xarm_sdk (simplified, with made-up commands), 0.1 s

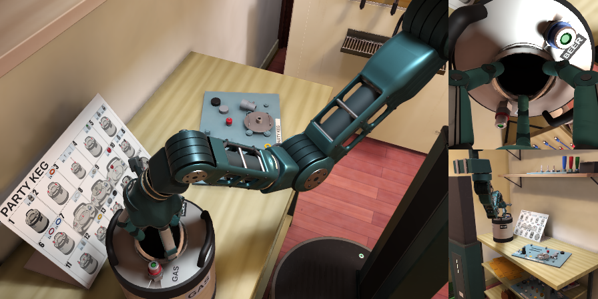R 517 310 1042, 0 0 -100, -99 -16 0, 63, tips 0 -40 152, 35 20 153, -35 20 153. Base. Camera 321 665 1705, 14 -67 -73, -98 -20 0
arm.set_servo_cartesian([517.4, 309.7, 1042.1, 179.9, 0.1, -80.6])
arm.set_gripper_position(363)
arm.move_thumb(0.0, -39.7, 152.0)
arm.move_index(34.6, 20.0, 152.6)
arm.move_middle(-34.6, 20.0, 152.6)
base.move(0.0, 0.0, 0.0)

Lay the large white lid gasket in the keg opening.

arm.set_servo_cartesian([519.5, 309.2, 1041.9, 179.8, 0.1, -80.5])
arm.set_gripper_position(484)
arm.move_thumb(0.0, -52.7, 154.1)
arm.move_index(43.2, 24.7, 153.4)
arm.move_middle(-42.0, 24.6, 153.3)
